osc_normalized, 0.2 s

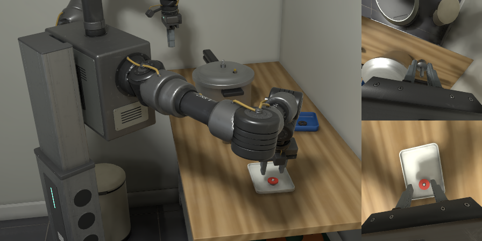R 357 -459 878, 18 29 -94, 86 -52 0, 46. L 490 232 1085, 0 -1 -100, 40 92 0, 25. Base. Camera -587 -1302 1702, 52 72 -46, 80 -60 -4

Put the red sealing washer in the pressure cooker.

[0.011, -0.012, -0.126, 0.000, 0.000, 0.000, 0.23, 0.000, 0.000, 0.000, 0.000, 0.000, 0.000, 1.00, 0.000, 0.000, 0.000]
